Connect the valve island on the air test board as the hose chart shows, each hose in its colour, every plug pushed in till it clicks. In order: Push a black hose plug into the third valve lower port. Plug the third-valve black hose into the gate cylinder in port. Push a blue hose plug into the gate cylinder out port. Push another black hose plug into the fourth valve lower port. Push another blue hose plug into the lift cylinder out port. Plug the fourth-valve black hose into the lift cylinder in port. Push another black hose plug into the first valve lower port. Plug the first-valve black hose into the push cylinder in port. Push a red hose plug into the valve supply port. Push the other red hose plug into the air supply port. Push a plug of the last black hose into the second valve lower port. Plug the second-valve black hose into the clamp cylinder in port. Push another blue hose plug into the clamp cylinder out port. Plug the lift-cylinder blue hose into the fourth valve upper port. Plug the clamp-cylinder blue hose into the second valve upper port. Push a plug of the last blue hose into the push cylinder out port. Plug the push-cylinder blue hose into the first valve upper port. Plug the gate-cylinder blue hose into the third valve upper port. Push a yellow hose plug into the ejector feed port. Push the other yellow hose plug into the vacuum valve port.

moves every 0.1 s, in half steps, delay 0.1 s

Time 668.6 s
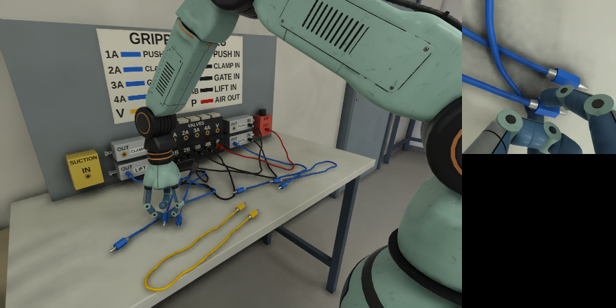C522 R455596386501600491502491400021t500528600i512504643m485504644e505471360

R484462425460516500500
R452458448461536502500
R420448486468556504500
R410446521473564507500
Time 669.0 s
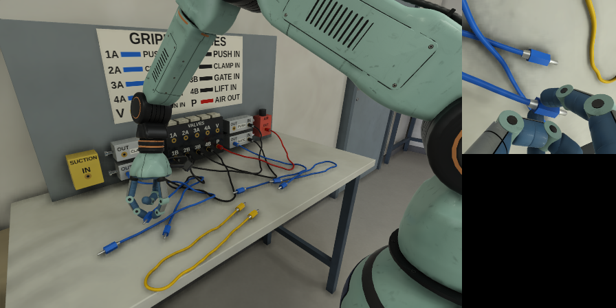C522 R447586374494594467482466408021t500528600i512504642m485504644e506469359

R413450543478568509500
R425456554484574509500
R440464560490578509500
R450470567494580508500
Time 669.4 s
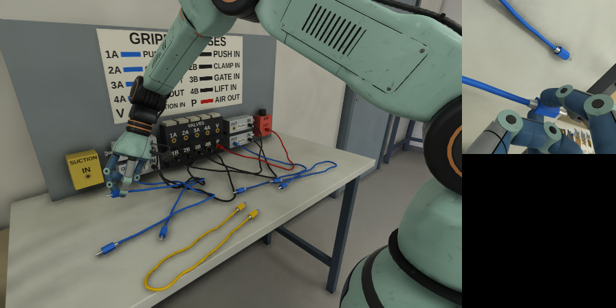C522 R429576384469588464441453434021t500528600i512504642m485504644e506473363

R460476572496580508500
R472482570500580506500
R483490564501580504500
R493498549500576500500
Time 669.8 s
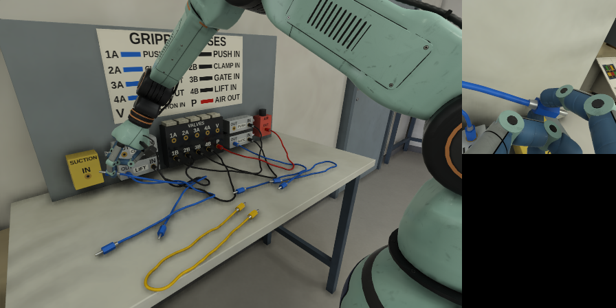C522 R421571400450586487417448479021t500528600i512504642m485504644e509469364

R500504538501572497500
R503506528503564497500
R502506525503554497500
R501506523501546497500
